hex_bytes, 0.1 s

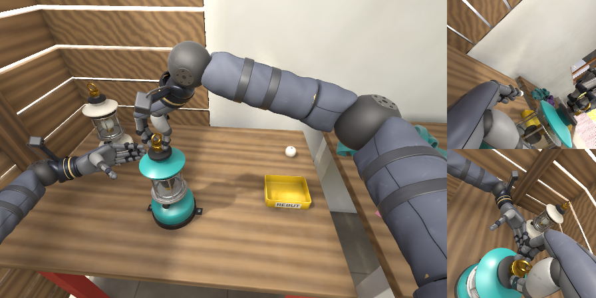R -156 324 394, 0 100 0, -90 0 44, 21, tips 15 28 124, 24 65 125, 6 63 125, -10 42 56, -22 42 51. L -264 412 424, 94 0 -34, -34 0 -94, 96, tips 15 12 123, 21 -106 124, 4 -106 125, -13 -107 122, -28 -104 102. Base. Head -9 41. Camera 1364, 0 66 75, 100 0 0

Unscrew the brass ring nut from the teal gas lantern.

8078097F784280280ED777F478B821807841813800834814800800800800800800800800800800800800000800800800800800800800800800800800800800800800800800800800800
